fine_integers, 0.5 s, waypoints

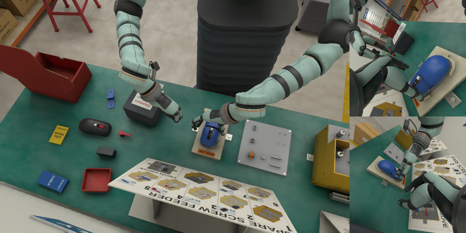R 405 -222 120, 0 0 -100, 50 86 0, 14, tips 13 21 104, 13 58 105, 5 36 62. L 420 -98 73, 19 -2 -98, 24 97 2, 76, tips 12 4 105, 18 -82 106, 3 -86 106. Base. Camera 760 -132 821, -45 -10 -89, -10 99 -7
40549,-22189,11963,-8189,-30327,-24,1386,1281,2065,10424,1282,5775,10482,530,3648,6245,42036,-9779,7297,3539,29302,-10,7557,1249,379,10520,1793,-8229,10633,346,-8646,10552,0,0,0

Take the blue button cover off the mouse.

40524,-22155,11974,-8189,-30331,-13,1398,1293,2030,10430,1273,5784,10484,526,3655,6271,42361,-9854,6244,3505,29001,8,7748,1256,571,10432,1767,-8420,10564,349,-8490,10548,2,6,1
